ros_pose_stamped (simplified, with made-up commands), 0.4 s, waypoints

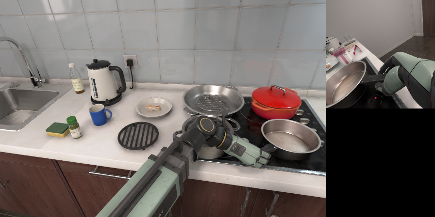R 63 -590 59, -4 -81 -59, -100 7 -3, 14, tips 16 39 123, 21 73 125, 4 62 124, -13 63 122. Camera -159 -56 583, 69 -47 -55, -59 -80 -6
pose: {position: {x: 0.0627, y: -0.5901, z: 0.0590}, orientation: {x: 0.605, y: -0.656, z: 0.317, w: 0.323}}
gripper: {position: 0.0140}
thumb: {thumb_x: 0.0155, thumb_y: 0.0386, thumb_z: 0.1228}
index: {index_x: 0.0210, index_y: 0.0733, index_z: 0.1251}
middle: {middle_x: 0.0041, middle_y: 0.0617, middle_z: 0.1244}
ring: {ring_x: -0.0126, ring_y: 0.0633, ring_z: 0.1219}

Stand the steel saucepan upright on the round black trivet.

pose: {position: {x: 0.0632, y: -0.5900, z: 0.0909}, orientation: {x: 0.604, y: -0.655, z: 0.317, w: 0.325}}
gripper: {position: 0.0000}
thumb: {thumb_x: 0.0205, thumb_y: 0.0743, thumb_z: 0.1026}
index: {index_x: 0.0200, index_y: 0.0462, index_z: 0.1161}
middle: {middle_x: 0.0049, middle_y: 0.0527, middle_z: 0.1202}
ring: {ring_x: -0.0126, ring_y: 0.0637, ring_z: 0.1219}
